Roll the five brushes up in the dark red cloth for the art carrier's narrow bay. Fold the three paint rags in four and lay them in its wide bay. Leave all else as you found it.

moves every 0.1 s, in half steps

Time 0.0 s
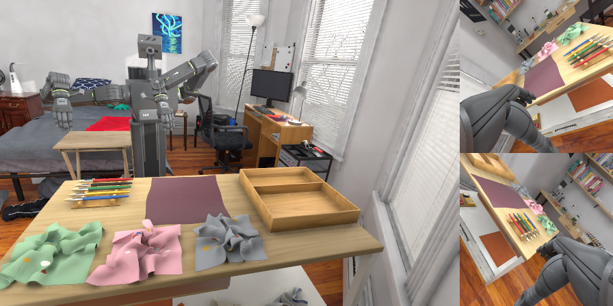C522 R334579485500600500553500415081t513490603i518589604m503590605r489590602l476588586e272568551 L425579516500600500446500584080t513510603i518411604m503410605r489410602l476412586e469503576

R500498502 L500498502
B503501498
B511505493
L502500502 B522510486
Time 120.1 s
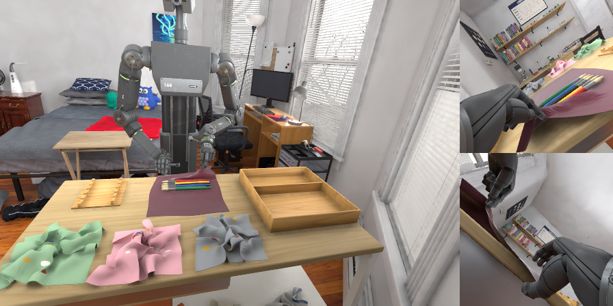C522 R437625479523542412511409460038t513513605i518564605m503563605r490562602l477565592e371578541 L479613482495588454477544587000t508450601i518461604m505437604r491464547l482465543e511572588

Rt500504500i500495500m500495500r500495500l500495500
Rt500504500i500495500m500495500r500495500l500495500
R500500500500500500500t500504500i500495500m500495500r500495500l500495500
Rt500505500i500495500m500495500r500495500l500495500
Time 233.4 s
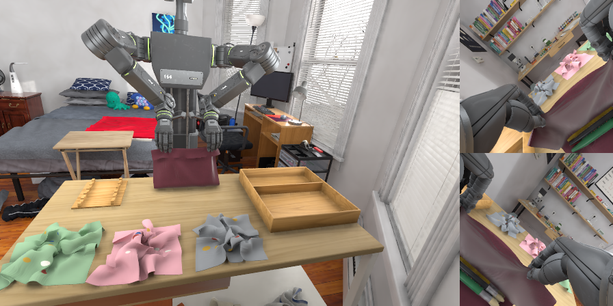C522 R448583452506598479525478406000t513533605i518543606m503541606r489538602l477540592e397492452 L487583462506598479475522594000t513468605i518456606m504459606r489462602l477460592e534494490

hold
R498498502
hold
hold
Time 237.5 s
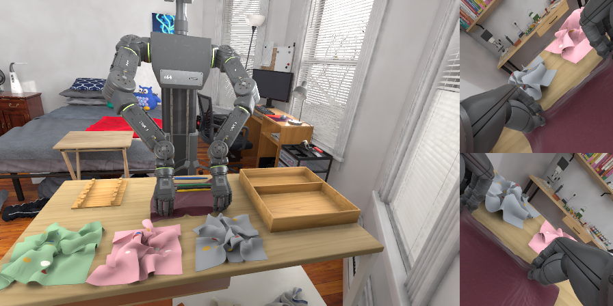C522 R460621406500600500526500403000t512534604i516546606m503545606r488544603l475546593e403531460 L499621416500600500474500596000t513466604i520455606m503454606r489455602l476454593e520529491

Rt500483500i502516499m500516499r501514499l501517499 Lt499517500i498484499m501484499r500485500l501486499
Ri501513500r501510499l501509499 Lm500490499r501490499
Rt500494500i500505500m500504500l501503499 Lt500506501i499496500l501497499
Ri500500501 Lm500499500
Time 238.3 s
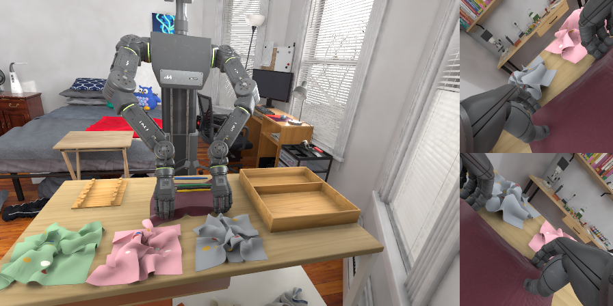C522 R460621406500600500526500403028t513519604i518560605m503560605r489560602l477561592e403531461 L499621416500600500474500596028t513481605i518441605m503440605r490440602l477439591e521530492

hold
R498496502
R499494504 L499494504
R497486507 L497486507
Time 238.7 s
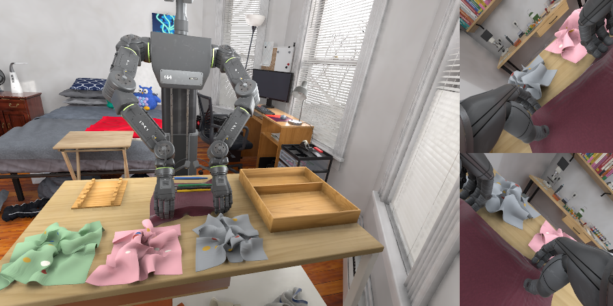C522 R460620406500600500526500403028t513519604i518560605m503560605r489560602l477561592e403530461 L499620416500600500474500596028t513481605i518441605m503441605r490440602l477439591e521530492

R496478511 L498476511
R494466513 L497466515
R495460515 L497460517
R495462517 L495462515
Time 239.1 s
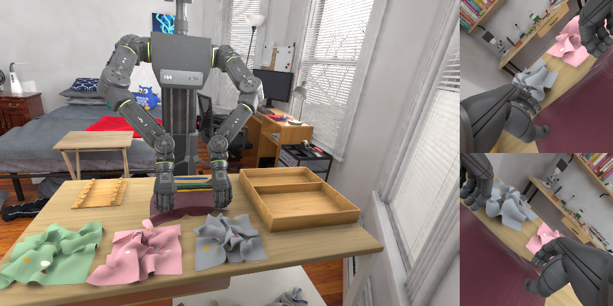C522 R460615408500600499526499403028t513519604i518560605m503560605r489560602l477561592e399528459 L498615418500600500474500596028t513481605i518441605m503441605r490440602l477439591e525527492

R496468513 L496470513
L498482509
hold
R499496504
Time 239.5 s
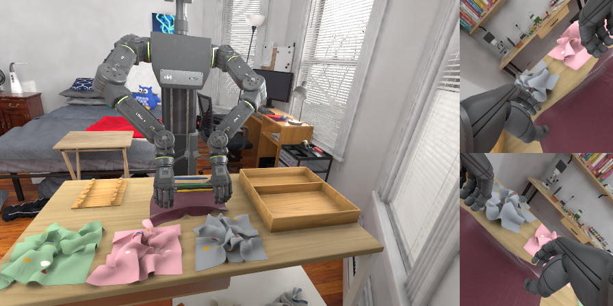C522 R459612409500600499526499403028t513519604i518560605m503560605r489560602l477561592e396525457 L498612419500600500474500596028t513481605i518441605m503441605r490440602l477439591e528525493

hold
hold
R499494514i500499500m500499500r500499500l500499500 L502494512t500501500i500499500m500499500r500499500l500498500
R499490529498500498500t500502500 L504488522498500498500t500507500i500493500m500493500r500493500l500494500
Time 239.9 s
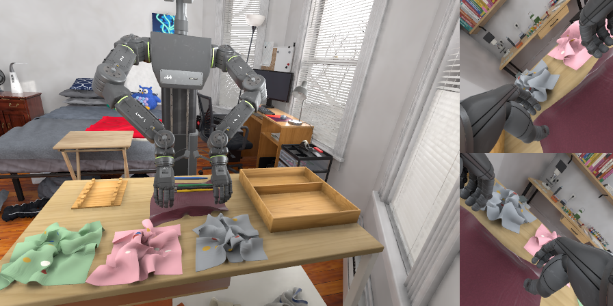C522 R459612410500600500526500403028t513519604i518559605m503559605r489560602l477561592e396525457 L498612420500600500474500596029t513482605i518440605m503440605r490439602l477437591e528524493

R500484553496502499500t501509498i500495499m500498499e479492496 L509478539496500499500t500508500i500492500m500492500r500492500
R499480573494502499500t500501500i500499500m500499500e473494497 L512470553494500499500l500495500
R499476594491502498500t501507499i500496499m500498500e473496497 L512466567491500498500l500497500
R499476606491504498500t499496502i500502501m500500501e474502501 L514466577491500498500
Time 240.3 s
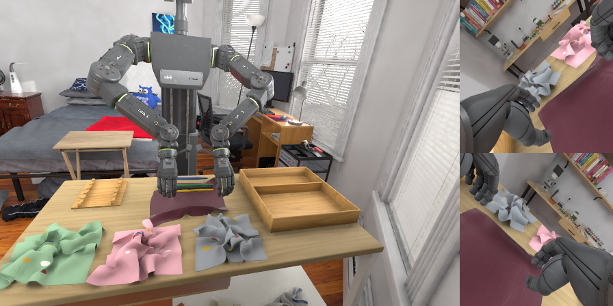C522 R459609421501600496525495403020t513524603i518556605m503558605r489560602l477561592e391524456 L500608428501600496474504596043t513489605i518433605m503433605r489432602l477431591e536522497

R500480608t500497501e482504501 L513472579491500498500
R501486606496504499500m500501500 L510478577492500499500l500499500
R501494602498504500500t500498500i500501500 L506486574492500499500
R500502600500504500500 L504494575494500499500e533504537
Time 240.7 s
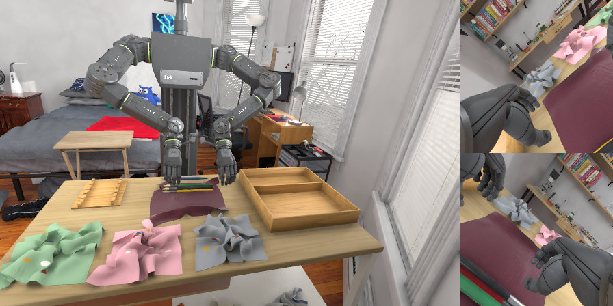C522 R460607438502600493522492403025t513520604i518558606m503558605r489560602l477561592e389525457 L502604440502600491474510596044t513489605i518433605m503433605r489432602l477430591e545521504

R501508602502506500500 L500500577493500497500e529506535
R499516604 L499502582493500497500e527508536
R501520606502506500500e529530515 L497504582493500497500e525512538
R501522606e569492497 L497504580494500499500e523514538
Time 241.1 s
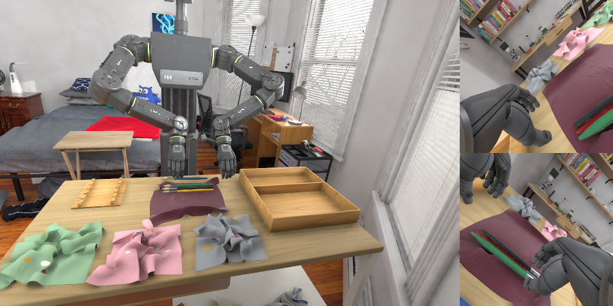C522 R460609455502600493519493402026t513520604i518559605m503558605r489560602l477561592e390531459 L502604453504599487474514596044t513489605i518433605m503432605r489432602l477430591e550522511

R502522597502506502500e606456488 L497504574494500499500e519514535
R499520582e624438489 L498504565494500499500e516512530
R497516560e608448498 L497504551
R496510542500504502500e578464504 L497502537498500498500
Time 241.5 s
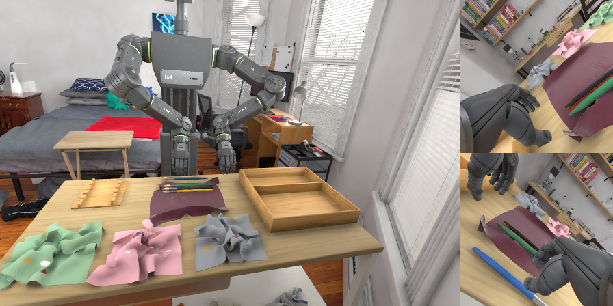C522 R460613468501600494517494402026t513520604i518559605m503558605r489560602l477561592e407524458 L502605463504599483474517595044t513489605i518433605m503432605r489432602l477430591e553524516

R496506523e545478504 L496500521
hold
L497498505
hold
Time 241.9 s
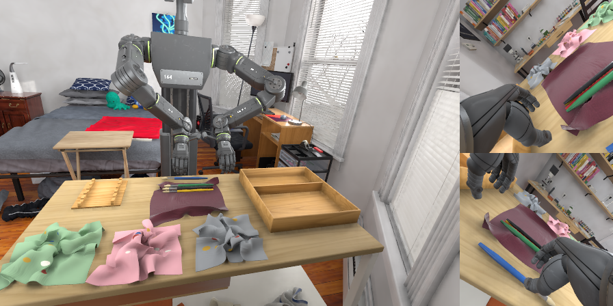C522 R460613470501600494516494401026t513520604i518559605m503558605r489560602l477561592e413521459 L501605465504599483474517595044t513489605i518433605m503432605r489432602l477430591e553525517

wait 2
R498500502
R498506502502498500500e492508499
R496510503e486514501
R496514503e484520503
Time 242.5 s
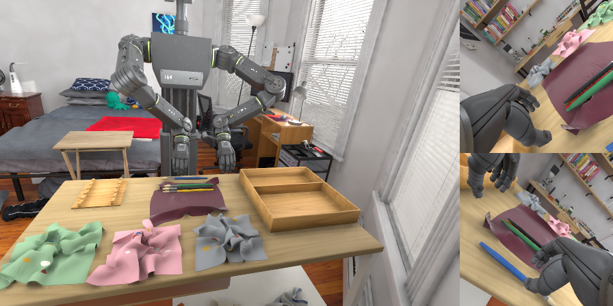C522 R460614470501600495517495402026t513520604i518559605m503558605r489560602l477561592e412522459 L501605465504599484474517595044t513489605i518433605m503432605r489432602l477430591e553525517

R496514503502500500500e489516504
R498514502502500500500e491516504
R498514502e493514503
R498514502502500502500e491514504
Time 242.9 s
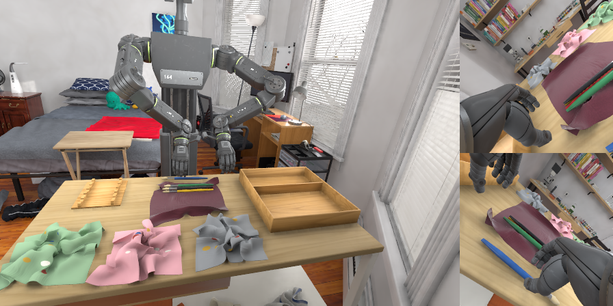C522 R460617471501600496517496402026t513520604i518559605m503558605r489560602l477561592e411525460 L501605465504599484474517595044t513489605i518433605m503432605r489432602l477430591e553525517

R496514503e491514504
R496514503502498502500e491514504
R497514505504498499500e489516504
R498514502e487516505
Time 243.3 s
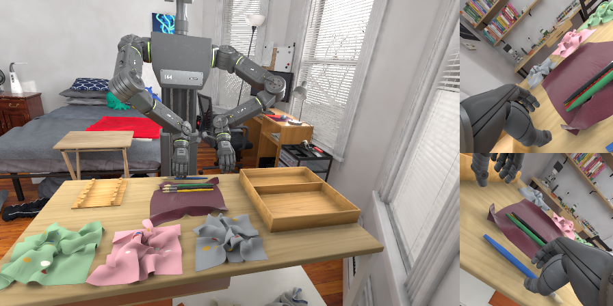C522 R460619471500600498518498402026t513520604i518559605m503558605r489560602l477561592e409528461 L501605465504599484474517595044t513489605i518433605m503432605r489432602l477430591e553525517

R498514502504500499500e487518505
R498512502e485518505
R498510502e485518505
R498506500e487514505
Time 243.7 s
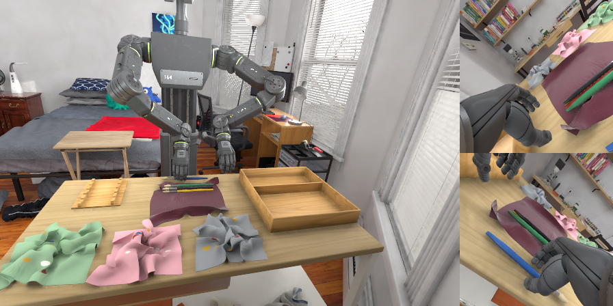C522 R460621471500600499518499402026t513520604i518559605m503558605r489560602l477561592e407531461 L501605465504599484474517595044t513489605i518433605m503432605r489432602l477430591e553525517

hold
hold
R498500500500500500500
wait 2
Rt500503500i500496500m500497500r500497500l500497500
